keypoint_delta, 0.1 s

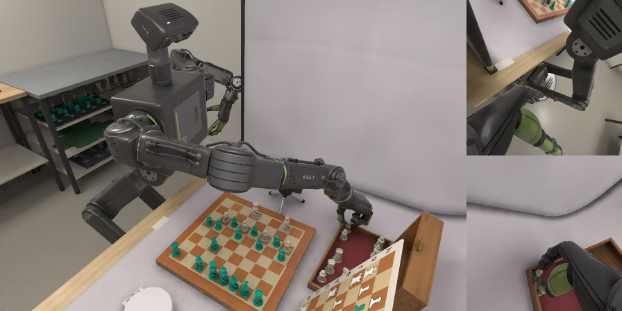R 341 657 636, 0 100 0, 99 0 17, 23, tips 15 28 125, 24 66 125, 7 65 125, -10 40 66, -21 39 60. L -133 598 1207, -87 48 10, -24 -60 76, 96, tips 15 12 123, 21 -106 124, 4 -106 125, -13 -107 122, -28 -104 102. Base. Camera 1453, -1 55 84, 100 1 0

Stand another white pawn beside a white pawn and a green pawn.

R501506500495501500504501501t500500500i500501500r500500500l500500500 L500500500 B500500500
